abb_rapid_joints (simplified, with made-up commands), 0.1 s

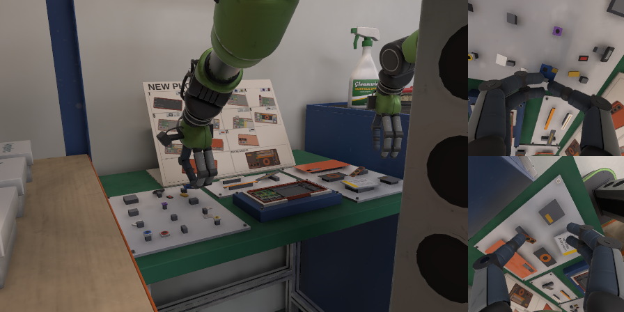R joints 13 -32 109 -17 -40 -153, 297 -291 87, 0 0 -100, -87 50 0, 65, tips 0 -42 146, 12 40 147, -12 40 147. L joints -12 -19 93 -24 -35 -145, 385 183 42, 5 1 -100, 99 14 5, 3, tips 0 10 130, 12 -11 131, -12 -7 130. Torso joints 824. Base. Camera -282 428 271, 87 -44 -23, -46 -89 -2
T_ROB_R: MoveAbsJ [12.8,-31.9,109.3,-17.3,-39.8,-153.1], v10, fine, tool0;
T_ROB_R: g_MoveTo 64.9;
T_ROB_R: Set_thumb [0.0,-41.8,145.5];
T_ROB_R: Set_index [11.5,40.3,146.7];
T_ROB_R: Set_middle [-11.5,40.2,146.7];
T_ROB_L: MoveAbsJ [-12.4,-19.3,92.9,-24.3,-35.1,-144.6], v10, fine, tool0;
T_ROB_L: g_MoveTo 2.7;
T_ROB_L: Set_thumb [0.0,10.4,129.7];
T_ROB_L: Set_index [11.5,-11.4,131.5];
T_ROB_L: Set_middle [-11.5,-7.3,130.1];
Set_torso [824.2];
Set_base [0.0,0.0,0.0];

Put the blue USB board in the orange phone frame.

T_ROB_R: g_MoveTo 65.3;
T_ROB_R: Set_thumb [0.0,-42.1,145.6];
T_ROB_R: Set_index [11.5,40.1,146.7];
T_ROB_R: Set_middle [-11.5,40.4,146.4];
T_ROB_L: MoveAbsJ [-13.7,-19.5,93.5,-25.2,-36.1,-143.0], v60, fine, tool0;
T_ROB_L: g_MoveTo 0.0;
T_ROB_L: Set_thumb [0.0,7.7,128.2];
T_ROB_L: Set_index [11.5,-7.8,130.1];
T_ROB_L: Set_middle [-11.5,-7.4,130.0];
